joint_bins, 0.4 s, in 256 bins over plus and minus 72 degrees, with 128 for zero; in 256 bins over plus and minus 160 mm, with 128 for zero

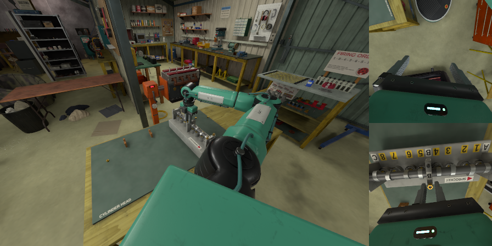R joints 104 109 -105 105 -95 90 111, 332 -677 181, 0 0 -100, -91 42 0, 22. L joints 160 55 -116 110 -43 109 -91, 377 296 575, -1 0 -100, -57 82 1, 110. Torso joints 726. Base. Head -66 38. Camera 88 -80 669, 32 -71 -62, -91 -41 0

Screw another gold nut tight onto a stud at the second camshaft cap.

127 128 128 128 128 127 44 52 128 128 128 128 128 128 128 255 129 128 128 128 128 128
